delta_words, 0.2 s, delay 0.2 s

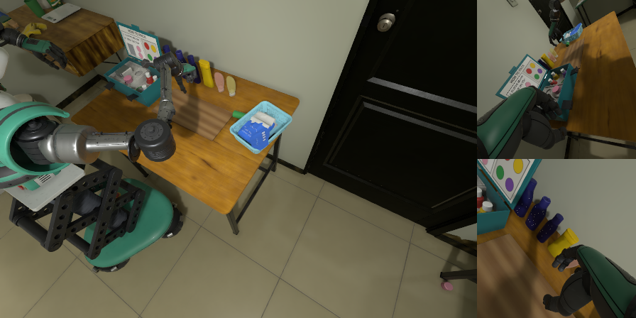R -280 662 795, 1 100 1, 22 -1 98, 51, tips 15 14 124, 24 80 125, 7 80 125, -10 40 66, -22 39 60. L -896 606 916, 17 99 1, -99 17 -2, 22, tips 15 -29 125, 21 -65 125, 4 -65 126, -13 -66 122, -28 -68 109. Base. Camera 1528, -6 86 51, 100 7 0

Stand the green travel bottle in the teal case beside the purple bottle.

R right 73 down 3 near 25 cw 4 tipright 1 open 1t500501500i500500500m500500500l500500500 L right 0 open 1t500500500i500500500m500500500r500500500l500500500 B500500500
